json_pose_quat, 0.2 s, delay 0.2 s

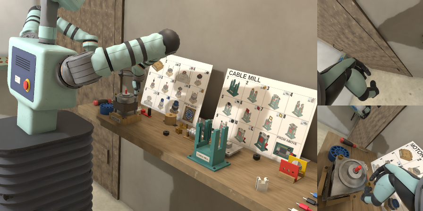R 457 -23 126, 0 0 -100, 68 73 0, 10, tips 14 23 91, 15 55 91, 6 36 62. L 482 403 153, 0 0 -100, -55 -83 0, 9, tips 15 -24 91, 14 -55 92, 5 -36 62. Base. Camera -532 -1280 612, 64 70 -32, 75 -66 6
{"right": {"position": [0.457, -0.023, 0.126], "rotation": [0.000, -0.368, -0.930, -0.001], "gripper": 0.010, "thumb": [0.014, 0.023, 0.091], "index": [0.015, 0.055, 0.091], "middle": [0.006, 0.036, 0.062]}, "left": {"position": [0.482, 0.403, 0.153], "rotation": [0.001, 0.957, -0.289, 0.000], "gripper": 0.009, "thumb": [0.015, -0.024, 0.091], "index": [0.014, -0.055, 0.092], "middle": [0.005, -0.036, 0.062]}, "base": [0.000, 0.000, 0.000]}

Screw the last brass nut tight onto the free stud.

{"right": {"rotation": [0.001, -0.370, -0.929, -0.001], "gripper": 0.002, "thumb": [0.014, 0.028, 0.091], "index": [0.016, 0.049, 0.092], "middle": [0.006, 0.037, 0.062]}, "left": {"position": [0.482, 0.402, 0.153], "rotation": [0.000, 0.957, -0.289, -0.001]}}
